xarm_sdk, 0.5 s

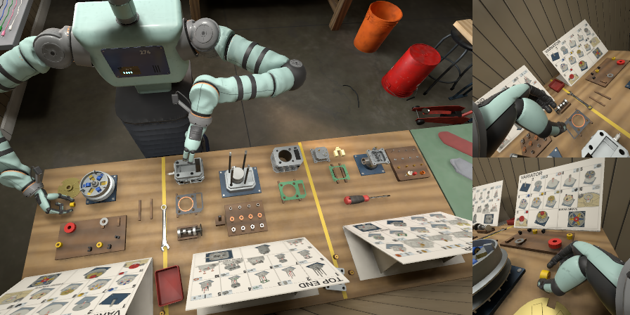R 438 -345 15, 0 77 -64, 100 0 0, 13, tips 13 21 104, 13 58 105, 6 36 58. L 407 134 279, -5 -26 -97, -98 17 0, 30, tips 13 -18 105, 18 -61 105, 4 -60 105. Base. Camera 775 202 965, -43 10 -89, 14 99 5
right.set_servo_cartesian([438.4, -345.2, 15.1, 179.6, -50.0, 90.1])
right.set_gripper_position(142)
right.move_thumb(12.7, 20.9, 104.0)
right.move_index(13.1, 57.8, 105.1)
right.move_middle(5.7, 36.2, 58.2)
left.set_servo_cartesian([406.6, 133.9, 279.1, 179.9, -15.1, -100.0])
left.set_gripper_position(314)
left.move_thumb(13.3, -18.2, 104.8)
left.move_index(17.7, -60.8, 105.2)
left.move_middle(3.5, -60.4, 105.1)
base.move(0.0, 0.0, 0.0)

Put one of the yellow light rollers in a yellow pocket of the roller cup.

right.set_servo_cartesian([442.4, -342.5, 38.4, 179.5, -37.0, 113.4])
right.set_gripper_position(147)
right.move_thumb(12.9, 20.9, 104.0)
right.move_index(13.1, 57.9, 105.1)
right.move_middle(4.7, 36.2, 62.2)
left.set_servo_cartesian([406.4, 133.8, 279.2, 179.9, -15.2, -100.0])
left.set_gripper_position(315)
left.move_thumb(13.1, -18.2, 104.9)
left.move_index(17.7, -60.4, 105.3)
left.move_middle(3.5, -61.1, 105.3)
base.move(0.0, -0.2, 0.0)
